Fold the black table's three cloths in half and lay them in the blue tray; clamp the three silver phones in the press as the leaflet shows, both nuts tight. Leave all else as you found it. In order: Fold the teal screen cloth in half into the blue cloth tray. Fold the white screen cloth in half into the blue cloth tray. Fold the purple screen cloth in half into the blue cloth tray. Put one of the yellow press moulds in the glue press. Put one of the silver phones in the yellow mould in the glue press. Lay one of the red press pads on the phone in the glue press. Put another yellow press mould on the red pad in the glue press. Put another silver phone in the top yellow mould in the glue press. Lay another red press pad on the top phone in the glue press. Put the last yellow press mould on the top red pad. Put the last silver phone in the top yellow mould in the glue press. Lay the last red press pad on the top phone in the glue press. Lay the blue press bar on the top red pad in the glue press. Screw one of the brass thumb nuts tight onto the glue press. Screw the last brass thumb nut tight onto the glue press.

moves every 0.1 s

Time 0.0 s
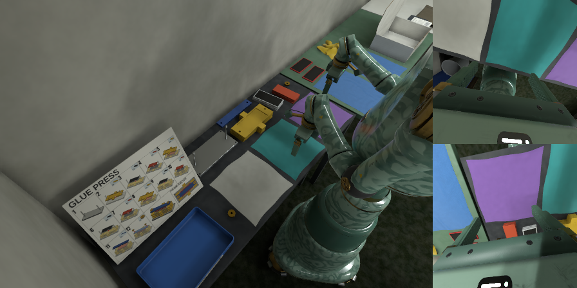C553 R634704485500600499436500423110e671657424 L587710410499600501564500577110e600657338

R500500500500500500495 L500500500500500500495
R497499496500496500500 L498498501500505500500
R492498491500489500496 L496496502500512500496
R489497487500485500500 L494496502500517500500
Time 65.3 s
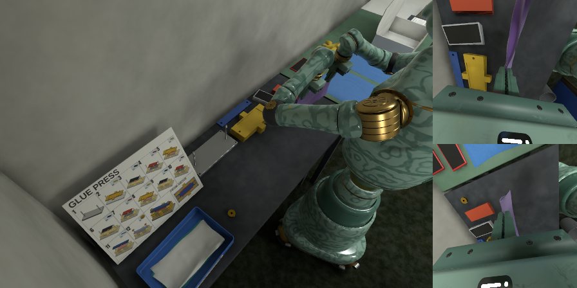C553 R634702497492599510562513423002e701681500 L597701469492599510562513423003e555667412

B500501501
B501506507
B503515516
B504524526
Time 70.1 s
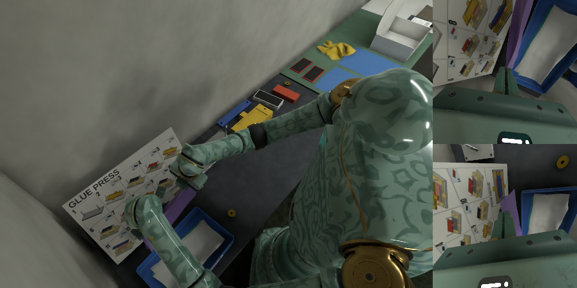C553 R475702359482597514579523444002e537676394 L447701322482597513579522444003e507672267

R483505492501505504500 L475504497502505504500
R484506492501504503500 L478505498502504503500
R486508493501504502500 L481507498501504503500
R489510494502504502500 L483508498501504503500
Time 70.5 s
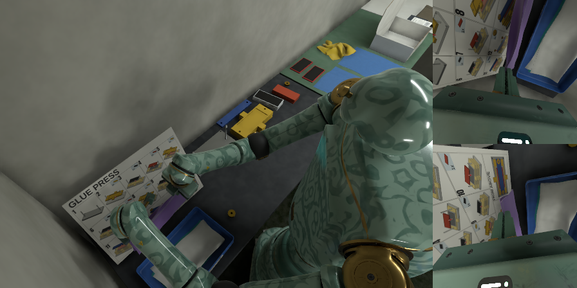C553 R468705355480597517575526439002e537676383 L438704320480597517575526439003e506670269

R491511496502503502500 L487509499502503502500
R493512496501502502500 L491511499502502502500
R496514497500501502500 L494514498
R499515497e505506496 L498515498
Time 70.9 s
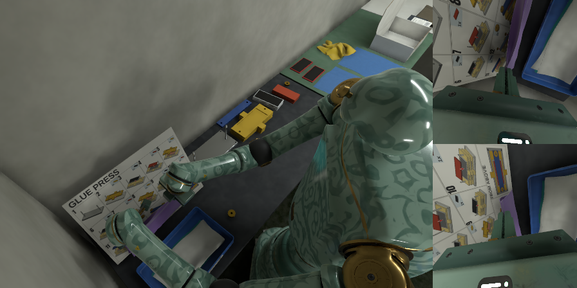C553 R465711354478596519573529437002e538676377 L434710319479596519573529437003e506670270

R504515496e505506498 L505514496
R509513493499501499500 L510512493499500499500
R514509489498500498500 L513509489498501498500
R515506488498500498500 L514506488498501498500
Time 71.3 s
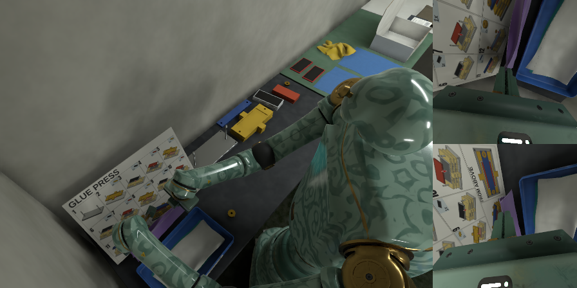C553 R469716350480596517573526437002e541679376 L438715316480596517573526436003e508673267

R516506488499500498500 L516505488498500498500
R517505487498500498500 L517505487498500498500
R518505486498500498500 L518506486498500498500
R518505486499500498500e506506499 L518505487499500497500
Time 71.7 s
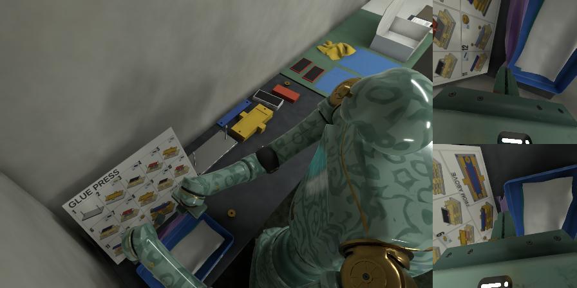C553 R477719344482597515573523436002e545683374 L445718310482597515573523436003e512677260

R518505486e506506499 L517505486
R517506487e508507497 L517505486
R517506486500500500500e509508496 L518506487500500501500
R517506486501500501500e507507499 L517507487501500502500
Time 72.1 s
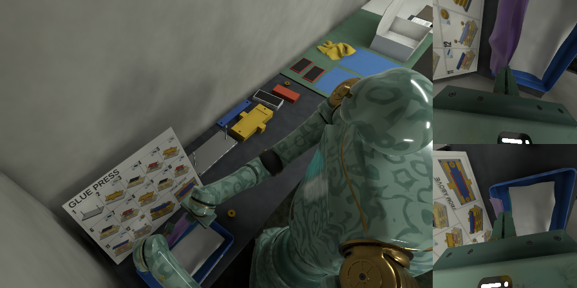C553 R484721338482597515573523436002e548686373 L453720304482597515573523436003e517681252

R517508487502500502500e505505502 L516508487502500502500
R515509488502501503500e504504504 L515508487503500502500
R514510489502501503500e504504503 L515509489503500502500
R513510490502500502500e505504500 L514510490502501503500e519509486
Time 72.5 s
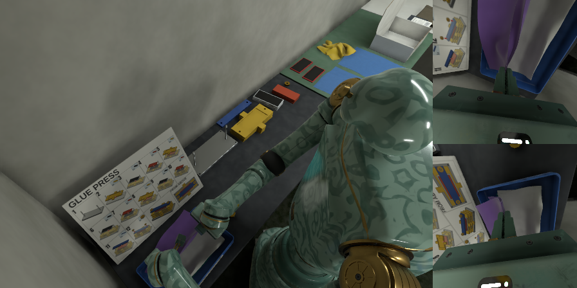C553 R490726332478596519572529437002e550688374 L459724298479596519572528437003e525685243

R513509490503500503500e505504499 L512510490503501504500
R512509490503500504500e503503500 L511510490503500504500
R511509491503500504500e502501501 L511509491503500504500
R511509492503500503500e500500501 L511509492503500504500
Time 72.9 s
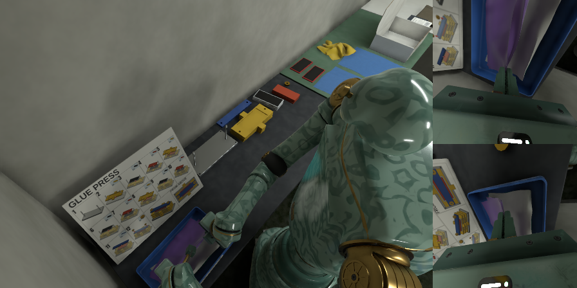C553 R496730328473593524570536438002e552689374 L464729294473593523570536438003e533688236

R510509493502500503500e499500501 L510509493503500503500
R509509493502500503500e499499500 L509509493503500503500
R508508493502500502500e500499498 L508508493502500502500
R507507494e501500498 L508507494501500501500
